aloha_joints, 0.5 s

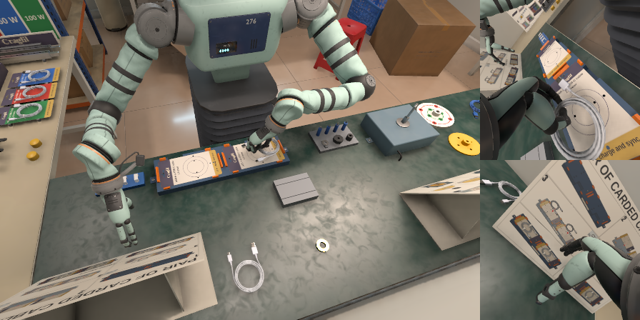R joints 23 46 7 103 71 -97 40, 523 -403 108, 0 0 -100, 100 0 0, 81, tips 13 -10 103, 18 89 104, 3 90 105. L joints 55 36 -60 119 84 -84 24, 353 0 64, -2 12 -99, -12 99 12, 2, tips 14 -27 90, 16 -46 91, 5 -38 53. Torso joints 233. Base. Camera 832 -222 723, -56 18 -81, 28 96 2
[0.962, 0.636, -1.046, 2.070, 1.464, -1.458, 0.423, 0.03, 0.014, -0.027, 0.090, 0.016, -0.046, 0.091, 0.005, -0.038, 0.053, 0.395, 0.794, 0.114, 1.790, 1.231, -1.685, 0.696, 1.00, 0.013, -0.010, 0.103, 0.018, 0.089, 0.104, 0.003, 0.090, 0.105, 0.233, 0.000, 0.000, 0.000]

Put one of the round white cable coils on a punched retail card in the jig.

[0.992, 0.551, -1.112, 1.988, 1.578, -1.455, 0.152, 0.00, 0.014, -0.034, 0.087, 0.017, -0.040, 0.088, 0.005, -0.038, 0.053, 0.395, 0.794, 0.114, 1.791, 1.231, -1.686, 0.696, 1.00, 0.013, -0.010, 0.103, 0.018, 0.089, 0.104, 0.003, 0.090, 0.105, 0.233, 0.000, 0.000, 0.000]
